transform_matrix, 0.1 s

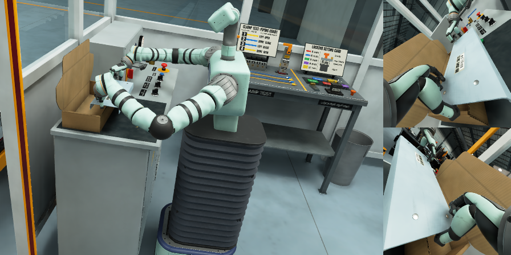R 564 -107 1019, 21 23 -95, 67 67 31, 10, tips 13 12 91, 18 35 53, 5 34 54. L 557 169 1030, 12 -22 -97, -47 84 -25, 31, tips 13 -10 91, 13 -69 92, 5 -37 62. Base. Camera 211 1509 1676, -4 -89 -46, -99 -3 15
right matrix: -0.707 0.674 0.212 0.564 0.707 0.669 0.232 -0.107 0.014 0.314 -0.949 1.019; gripper: 0.010; thumb: 0.013 0.012 0.091; index: 0.018 0.035 0.053; middle: 0.005 0.034 0.054
left matrix: -0.873 -0.473 0.120 0.557 -0.488 0.845 -0.220 0.169 0.002 -0.251 -0.968 1.030; gripper: 0.031; thumb: 0.013 -0.010 0.091; index: 0.013 -0.069 0.092; middle: 0.005 -0.037 0.062
base: 0.000 0.000 0.000

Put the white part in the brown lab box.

right matrix: -0.698 0.681 0.223 0.600 0.716 0.658 0.232 -0.082 0.011 0.322 -0.947 1.019; gripper: 0.009; thumb: 0.013 0.013 0.091
left matrix: -0.873 -0.471 0.130 0.595 -0.488 0.851 -0.194 0.193 -0.019 -0.233 -0.972 1.033; thumb: 0.013 -0.009 0.091; index: 0.012 -0.069 0.091
